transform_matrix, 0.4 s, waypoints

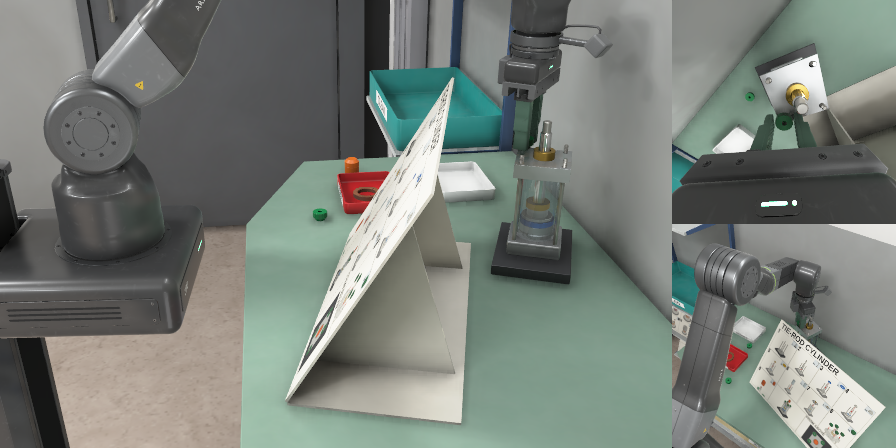R 665 44 178, 0 0 -100, -55 -83 0, 28. Base. Camera 373 -956 531, 1 90 -44, 100 -2 -2
matrix: 0.835 -0.551 -0.002 0.665 -0.551 -0.835 0.001 0.044 -0.003 0.000 -1.000 0.178; gripper: 0.028
base: 0.000 0.000 0.000

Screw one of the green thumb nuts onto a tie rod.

matrix: 0.884 -0.468 0.002 0.665 -0.468 -0.884 0.000 0.044 0.002 -0.001 -1.000 0.178; gripper: 0.002
